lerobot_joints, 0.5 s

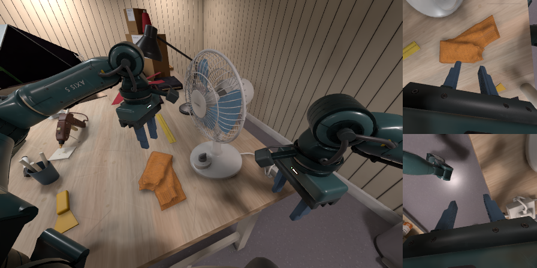R joints 91 33 -78 121 -83 100 -33, 348 -87 887, 0 1 -100, 85 53 0, 55. L joints 90 65 -67 118 -79 110 -31, 377 285 940, 0 0 -100, -100 -8 0, 36. Torso joints 260. Base. Head 20 36. Camera 112 29 1203, 76 28 -59, 34 -94 0
{"right_j1.pos": 90.5, "right_j2.pos": 33.1, "right_j3.pos": -78.3, "right_j4.pos": 121.0, "right_j5.pos": -83.2, "right_j6.pos": 99.8, "right_j7.pos": -33.2, "right_grip.pos": 50, "left_j1.pos": 89.8, "left_j2.pos": 65.2, "left_j3.pos": -67.1, "left_j4.pos": 117.6, "left_j5.pos": -79.0, "left_j6.pos": 110.0, "left_j7.pos": -31.2, "left_grip.pos": 33, "t1.pos": 259.7, "forward.pos": 0.0, "left.pos": 0.0, "turn_left.pos": 0.0, "pan.pos": 20.0, "tilt.pos": 35.9}

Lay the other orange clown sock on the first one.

{"right_j1.pos": 90.6, "right_j2.pos": 33.0, "right_j3.pos": -78.3, "right_j4.pos": 121.0, "right_j5.pos": -83.2, "right_j6.pos": 99.8, "right_j7.pos": -33.1, "right_grip.pos": 50, "left_j1.pos": 89.8, "left_j2.pos": 65.4, "left_j3.pos": -67.1, "left_j4.pos": 117.6, "left_j5.pos": -79.0, "left_j6.pos": 109.9, "left_j7.pos": -31.2, "left_grip.pos": 33, "t1.pos": 259.7, "forward.pos": -43.7, "left.pos": 56.2, "turn_left.pos": 4.1, "pan.pos": 20.0, "tilt.pos": 35.9}
